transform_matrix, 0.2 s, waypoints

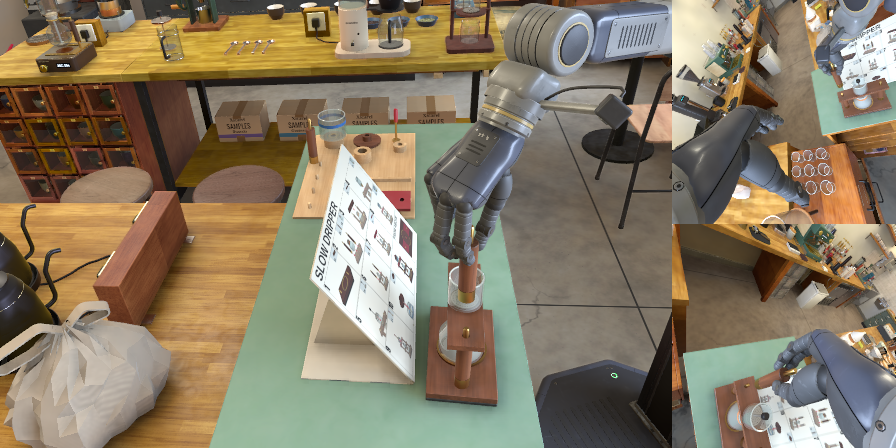R 587 193 1189, 0 -1 -100, 92 40 0, 12, tips 14 34 124, 24 60 125, 6 62 125, -10 43 56, -22 42 51. L 362 369 1348, 0 0 -100, -100 0 0, 96, tips 15 12 123, 21 -106 124, 4 -106 125, -13 -107 122, -28 -104 102. Base. Camera 827 661 1613, -14 -79 -60, -97 24 -8
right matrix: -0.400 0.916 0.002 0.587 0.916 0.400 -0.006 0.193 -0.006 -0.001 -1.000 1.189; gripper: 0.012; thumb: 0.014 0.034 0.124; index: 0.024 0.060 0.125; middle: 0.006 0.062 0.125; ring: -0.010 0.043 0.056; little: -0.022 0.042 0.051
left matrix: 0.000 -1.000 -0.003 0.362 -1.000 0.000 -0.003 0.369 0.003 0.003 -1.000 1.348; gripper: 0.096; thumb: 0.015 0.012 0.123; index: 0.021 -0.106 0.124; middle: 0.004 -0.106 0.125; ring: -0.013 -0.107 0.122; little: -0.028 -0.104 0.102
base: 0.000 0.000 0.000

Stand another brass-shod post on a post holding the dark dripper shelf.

right matrix: -0.399 0.917 0.005 0.588 0.917 0.399 -0.001 0.199 -0.003 0.004 -1.000 1.161; gripper: 0.000; thumb: 0.016 0.052 0.118; index: 0.022 0.051 0.122; middle: 0.006 0.054 0.122; ring: -0.011 0.042 0.056
left matrix: 0.000 -1.000 -0.002 0.362 -1.000 0.000 -0.002 0.369 0.002 0.002 -1.000 1.349
